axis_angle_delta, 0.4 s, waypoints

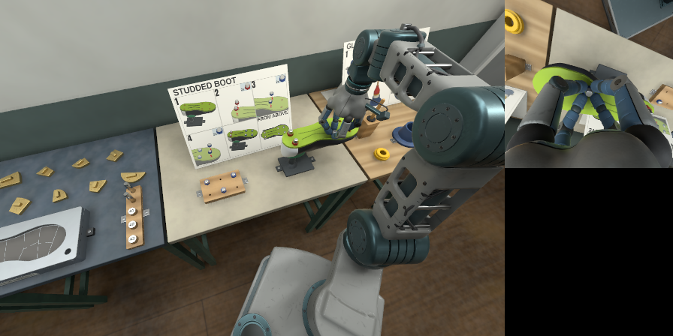R 537 150 990, 0 0 -100, -32 95 0, 14, tips 0 -17 157, 18 0 157, 0 17 157, -17 0 157. Base. Head 25 57. Camera 3 193 1493, 49 23 -84, 43 -90 0

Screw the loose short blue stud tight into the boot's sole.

position: -0.1 0.0 0.1; rotation: 0.00 0.00 -1.00 52.6; gripper: 0.1; thumb: 0.0 0.5 -0.2; index: -0.7 0.0 -0.3; middle: 0.0 -0.8 -0.4; ring: 0.6 0.0 -0.2
base: 0.0 0.0 0.1
